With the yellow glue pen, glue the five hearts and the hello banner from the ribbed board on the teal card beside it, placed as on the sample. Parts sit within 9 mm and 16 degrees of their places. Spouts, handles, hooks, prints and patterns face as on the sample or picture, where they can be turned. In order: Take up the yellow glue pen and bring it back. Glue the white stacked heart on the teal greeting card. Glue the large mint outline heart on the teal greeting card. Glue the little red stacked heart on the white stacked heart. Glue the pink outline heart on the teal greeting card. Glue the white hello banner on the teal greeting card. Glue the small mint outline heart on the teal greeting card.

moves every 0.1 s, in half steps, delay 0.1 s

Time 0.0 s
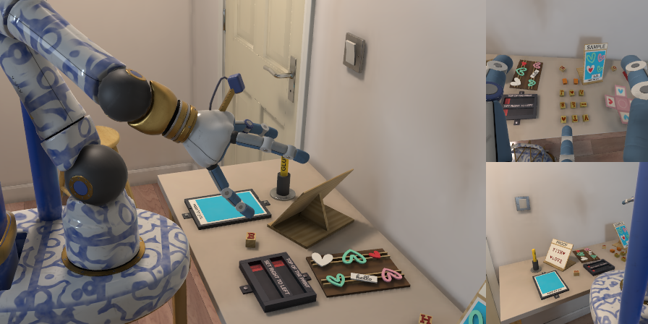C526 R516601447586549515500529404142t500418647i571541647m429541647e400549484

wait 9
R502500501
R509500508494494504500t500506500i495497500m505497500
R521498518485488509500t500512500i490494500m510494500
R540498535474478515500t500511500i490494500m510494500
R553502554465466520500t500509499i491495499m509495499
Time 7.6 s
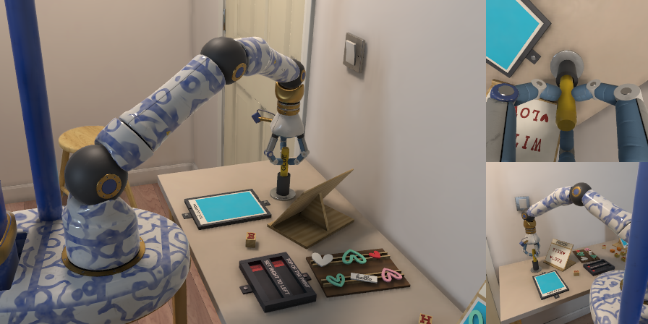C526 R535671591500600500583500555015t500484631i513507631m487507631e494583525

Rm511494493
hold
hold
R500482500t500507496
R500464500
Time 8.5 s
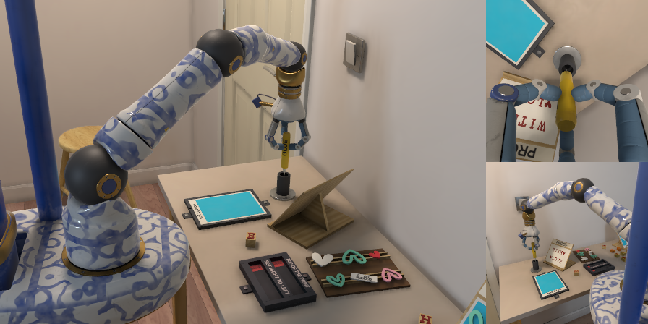C526 R535658590501600500583499556015t500484632i513507632m486507631e492579524

R458450471520500485500
R442470457526500481500
R431486448528500480500
R422498444526500481500
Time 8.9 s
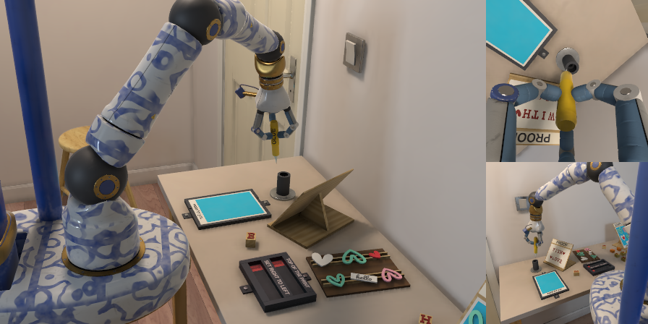C526 R525648584514598516582479554015t500484632i513507632m486507631e482560510

R413502440519500486500
R409502439513500495500
R413510438504500502500
R422526444497500507500
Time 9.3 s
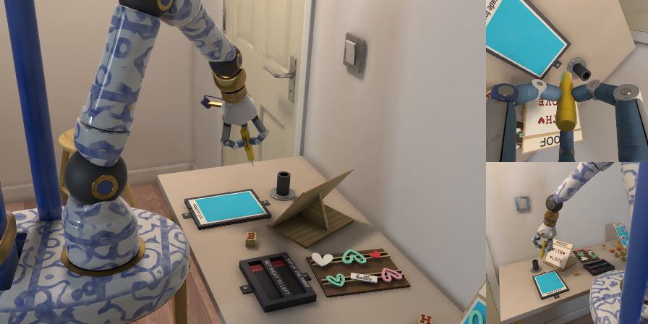C526 R507649571523593530579465550015t500484632i513507632m486507631e462545495

R438554458494498508500
R459574474495498507500
R480566487
R492546494
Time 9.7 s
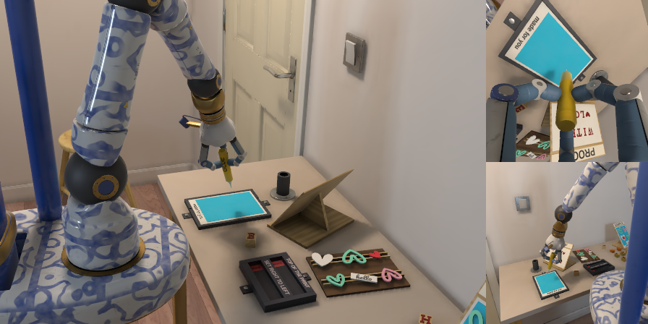C526 R495661563519594528580469551015t500484632i513507632m486507631e457544494

R496522498
hold
R500500500
hold
hold
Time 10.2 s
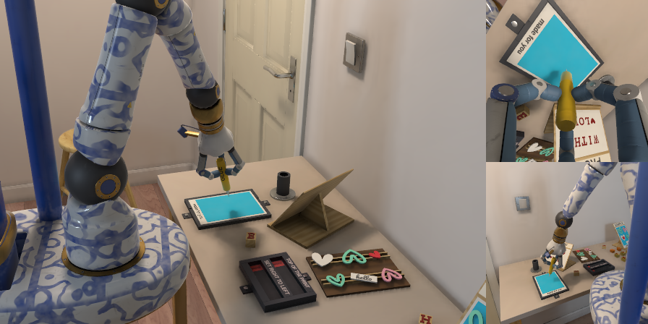C526 R494665563518594527580470551015t500484632i513507632m486507631e460545497

hold
R498502488
R495506476
R489514465497500501500
R486520461
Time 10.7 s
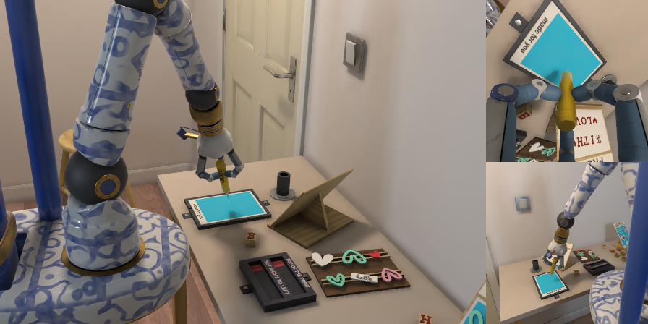C526 R494666560518594527580470551015t500484632i513507632m486507631e459545496

R489524469
R494526480
R498518490
R499508497
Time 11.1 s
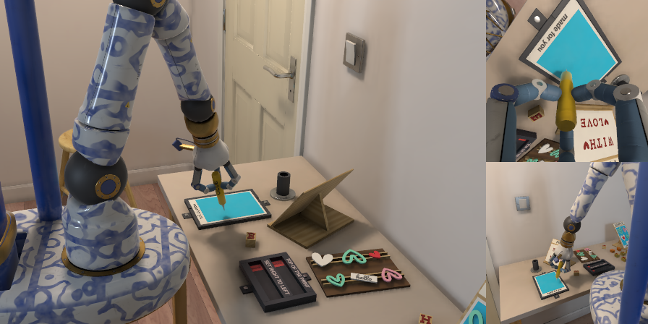C526 R492671554518595526580471552015t500484632i513507632m486507631e459545497

R498496499
R496488500
R484482502499500502500
R470482504
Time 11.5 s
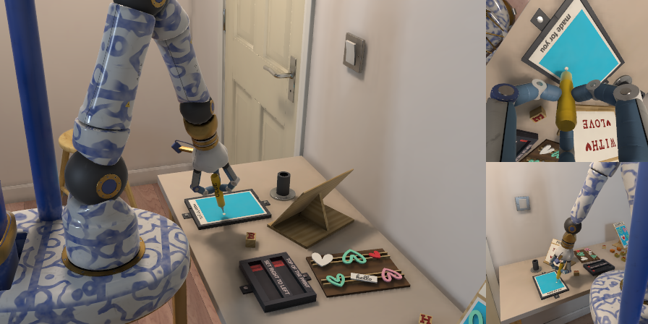C526 R491671553518595526580471552015t500484632i513507632m486507631e459545496

R463490504501500503500
R463502504502500505500
R475514502
R486520503i489493491m511494492
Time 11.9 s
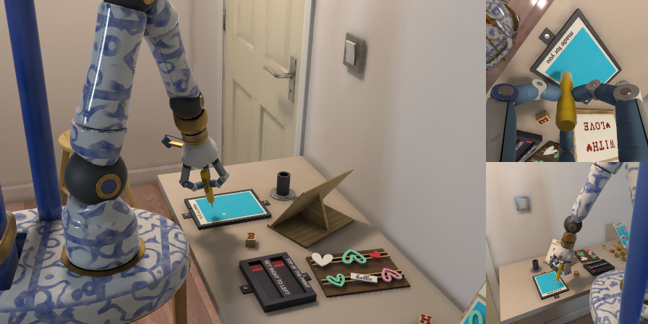C526 R484669554516595527581472551015t500484632i513507632m486507631e455543494

R493516501
hold
R500496500
R502488505
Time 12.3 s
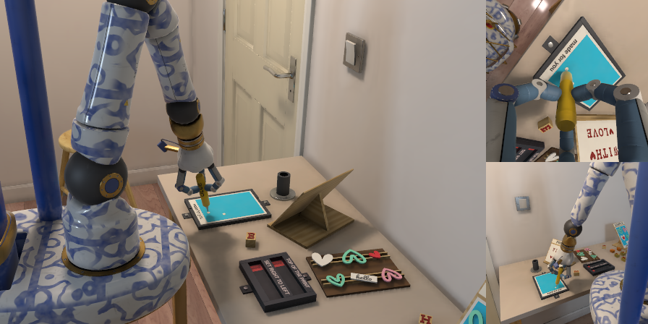C526 R482672555515595527581473551015t500484632i513507631m487507631e456544497

R510482522
R516482538503498499500
R521492546
R521504546503500499500
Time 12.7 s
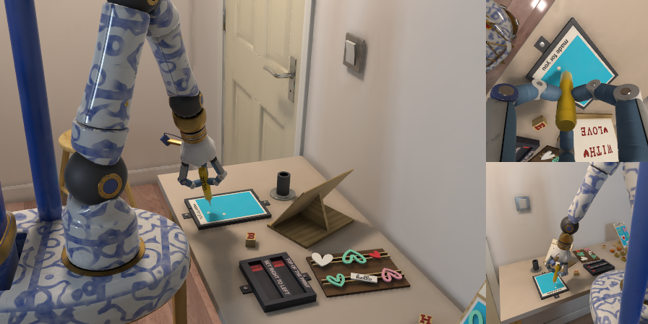C526 R484669559515595527581472552015t500484632i513507631m487507631e456544497

R514514534
R505518518
R502514505
R502508501
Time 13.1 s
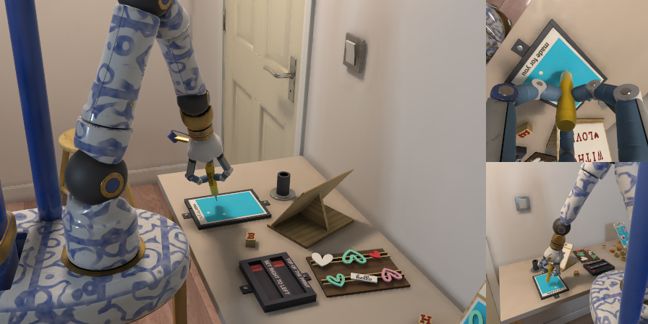C526 R487672567515595528581472551015t500484632i513507631m487507631e460547503

R502496501
R507486503
R526482509501500498500
R547482516502500496500e525504493
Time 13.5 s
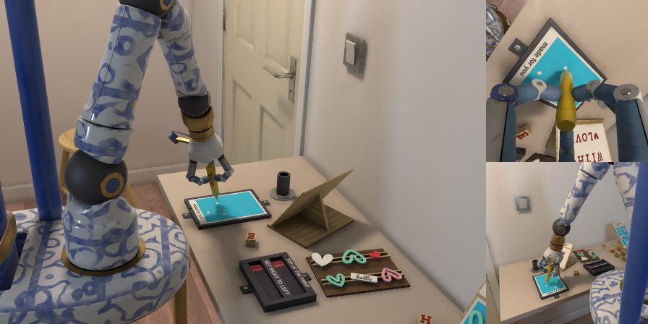C526 R488671567516595528581471551015t500484632i513507631m487507631e461547503

R557492520500500496500e534512502
R557502520500502496500e534516512
R541512516e524516519
R523518508501500498500
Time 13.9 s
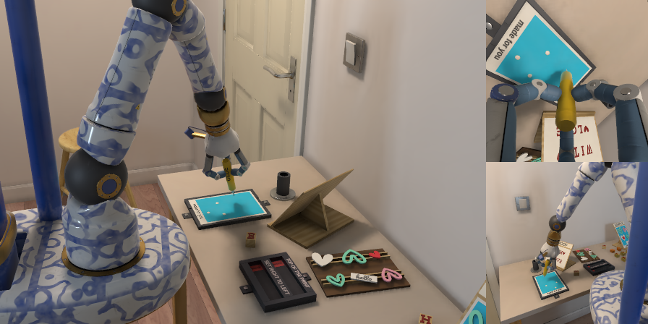C526 R499669571518594528580469551015t500484632i513507631m487507631e467549504

R508516501
hold
R501496498
R501486492
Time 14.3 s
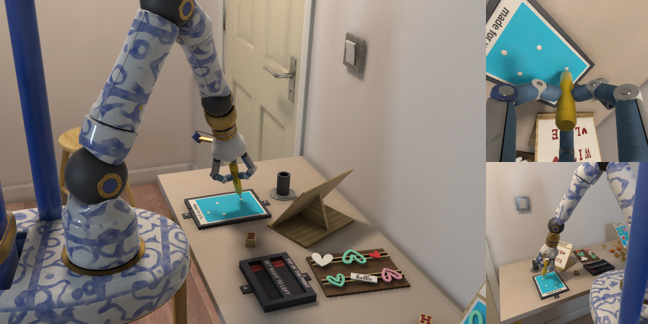C526 R502673572519594529580468551015t500484632i513507631m487507631e469551507

R506482476498500499500
R510482461496500498500
R513490451497500497500
R513500449496502498500
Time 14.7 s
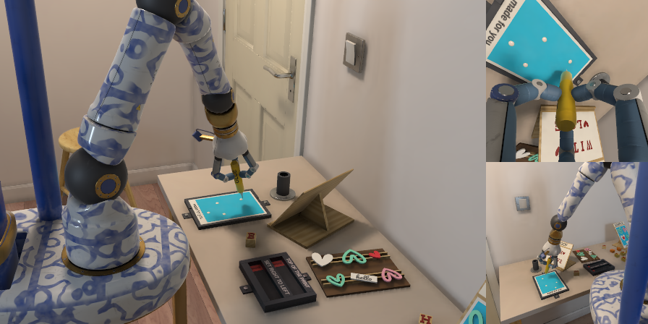C526 R504669568520594528580468551015t500484632i513507631m487507631e468549502

R509512465
R504518480498500499500
R501516492
R501508498
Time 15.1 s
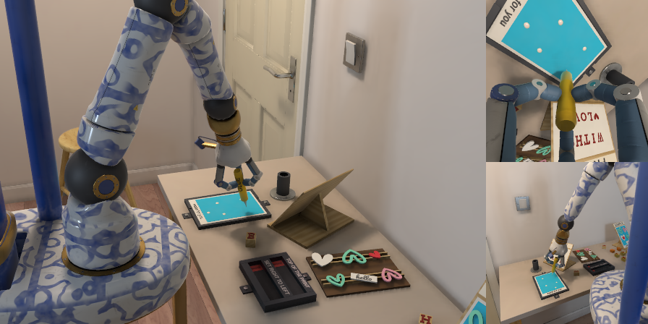C526 R506671559521594526580468551015t500484632i513507631m487507631e468548500

hold
R500500500
hold
hold
R500488500
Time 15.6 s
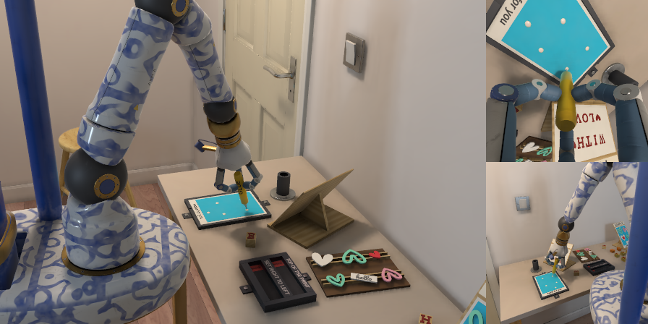C526 R506673559521594526580468551015t500484632i513507631m487507631e468549501

R501472498
R506450487498498499500
R510436472496498498500
R519442447495494496500
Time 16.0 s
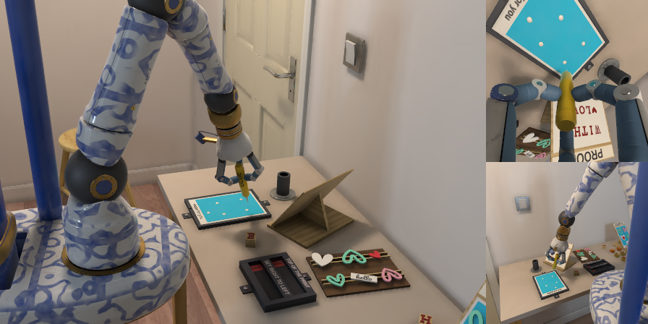C526 R507664557521594525579468552015t500484632i513507631m487507631e466546496

R527458427492492494500
R535476415489490495500
R539490410487490494500
R547498411488490493500
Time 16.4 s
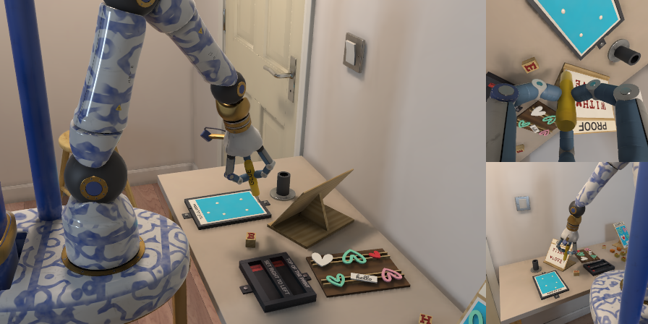C526 R513657541524595520574469559015t500484632i513507631m487507631e458542485

R554500415488488493500
R562500422488488493500
R569500427489488491500
R574502434489490491500
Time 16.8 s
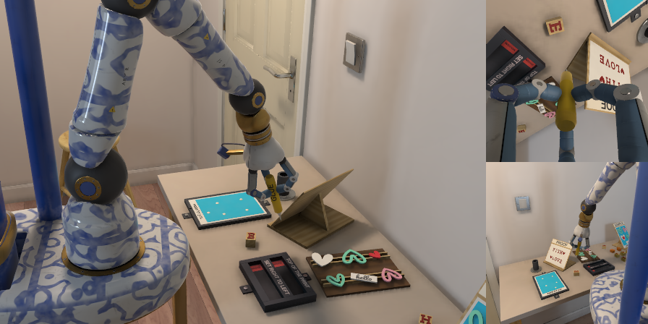C526 R526657523527595515567470568015t500484632i513507631m487507631e458542481

R579506438489490491500
R573522447491490492500
R563536455492492494500
R540538474493496495500t500506497m511493492
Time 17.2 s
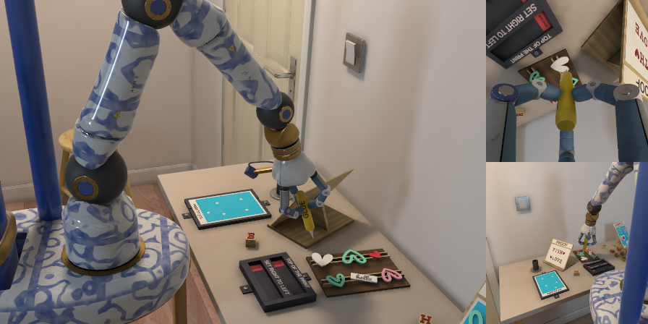C526 R542660510531594511560472575015t500484632i513507631m487507631e467545478

R516532489
R503518499
R500506500
hold
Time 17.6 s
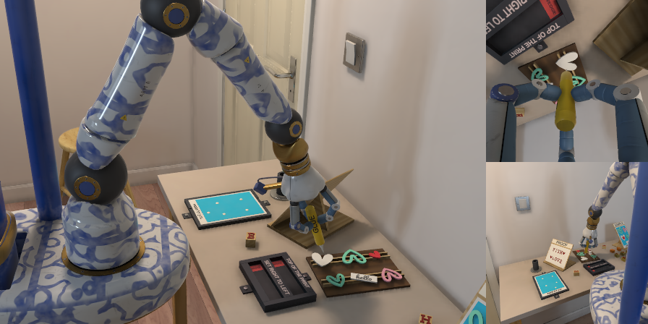C526 R546666507533594509559472576015t500484632i513507631m487507631e475548478

hold
hold
R499508497
R499516493
R498520495
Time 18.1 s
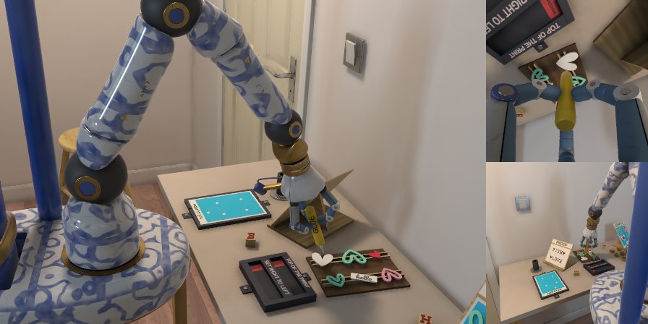C526 R546667507533594509559472576015t500484632i513507631m487507631e475548478

R499520497
R500514500
R500508500
hold
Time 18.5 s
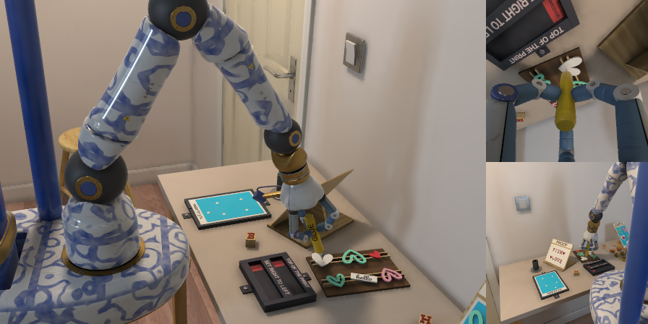C526 R546671506533594509559472576015t500484632i513507631m487507631e478549479

hold
hold
R501486498
R500468500
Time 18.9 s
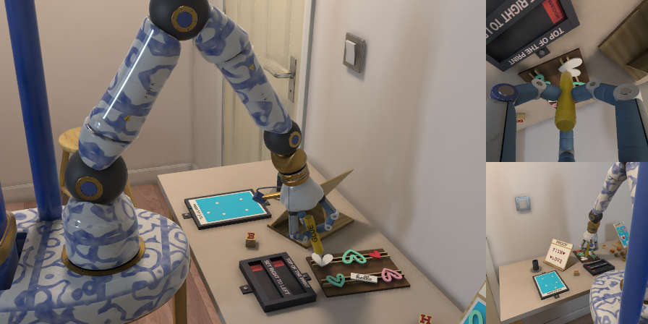C526 R546671506533594509559472576015t500484632i513507631m487507631e478549480

R499444502
R499424502
R499412506502498501500
R500410515
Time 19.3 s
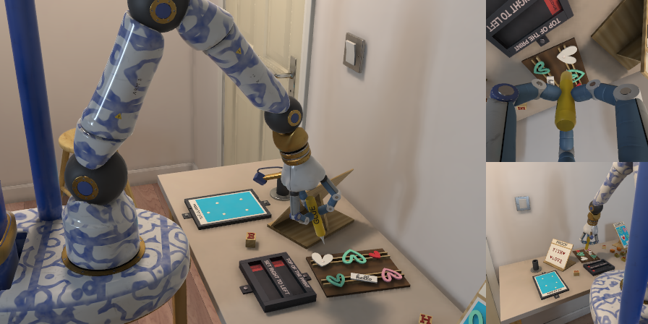C526 R545657506533594509559472576015t500483632i513507631m487507631e470546476

R499412528504500502500
R498414540504500500500
R493426560507498499500
R492444579509498500500
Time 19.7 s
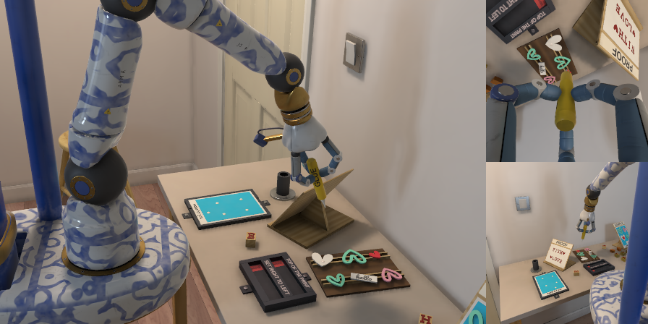C526 R545638514533594512558470576015t500483632i513507631m487507631e459542477

R490468594510498502500
R489488600510498502500
R490498604509498504500
R490500604506498507500
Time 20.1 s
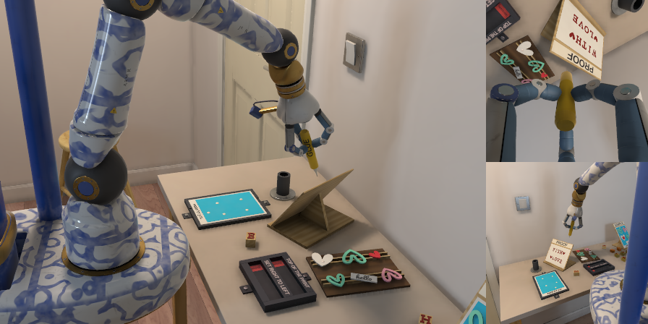C526 R542632535532593518557466574015t500483632i513507631m487507631e459542480

R490500604500498509500
R489500606497500512500
R491500607491500516500
R491500605488498519500
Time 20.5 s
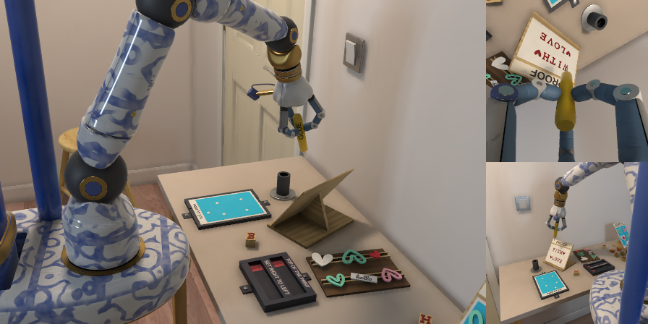C526 R539632558524596517560471575015t500483632i513507631m487507631e471547487

R491506607487498520500e576568581
R491514605484500521500e572584596
R494534595485500520500
R493558582487500516500
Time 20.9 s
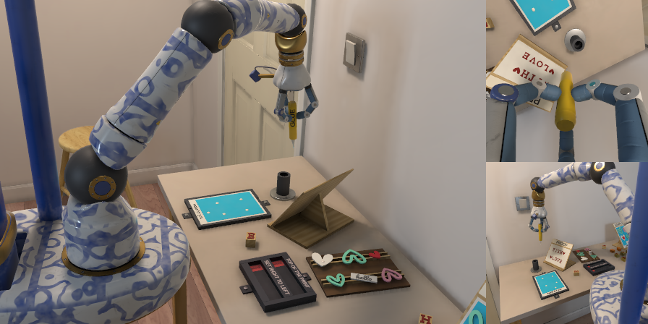C526 R537634581508600506563491577015t500483632i513507631m487507631e488562506

R494576554492500509500
R498584530496500505500
R500566509
R499544502
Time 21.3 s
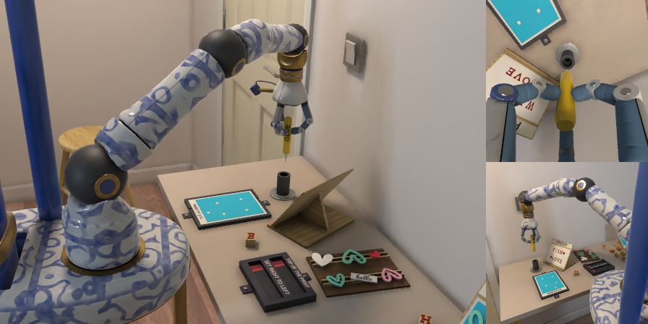C526 R536651591500600499563501577015t500483632i513507631m487507631e494578522

R500520500
R500506500
hold
hold
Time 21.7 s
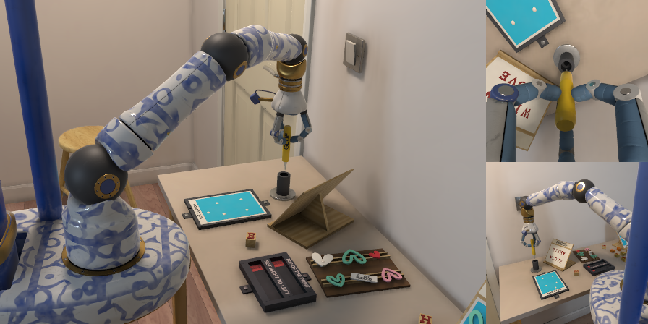C526 R535655591501600499563500578015t500483632i513507631m487507631e495580522

hold
hold
R501510498
R499524497
R498540499
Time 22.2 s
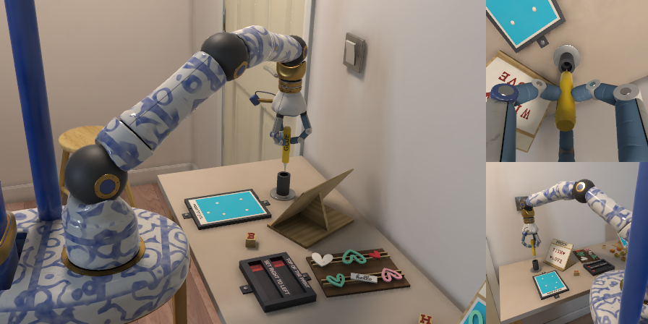C526 R536657591501600499563500578015t500483632i513507631m487507631e495580522

R498550499499500502500
R500548500
R500542500
R500530500
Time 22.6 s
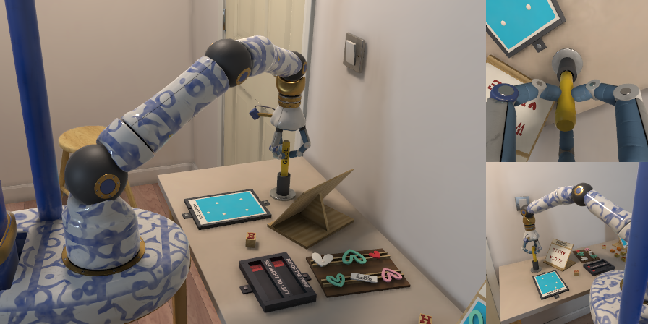C526 R535667591500600499563501577015t500483632i513507631m487507631e496583523

R500520500t500505497i491494494m508495495
Rt500502499i497498498m503498498
R499502497t500499500i501500500m499500500
Rt500499500i501501500m499501500
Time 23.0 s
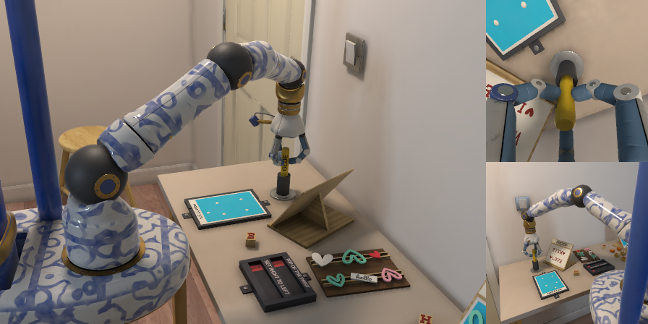C526 R535671591500600499563501578016t500483632i513507632m486507632e497585524

Rt500498500i501501500m499501500
Rt500498500i502501500m498501500
Rt500494500i506503500m495503500
Rt500491500i509506500m492506500
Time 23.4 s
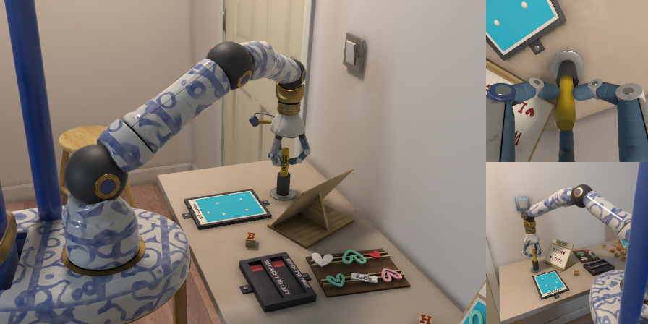C526 R535671591500600499563501577021t500480632i515508632m484508632e497585523

Rt500493500
Ri505503501
Rm498501501
hold
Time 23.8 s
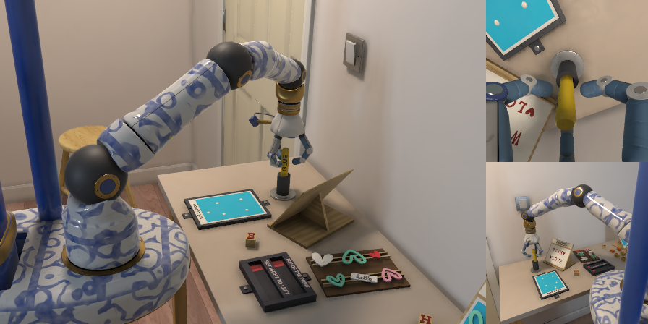C526 R535671591500600499563501577039t500472632i524514633m476514633e497585523

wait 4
R500482500
R502462501
R500440500
R500422500i501501500m499501500
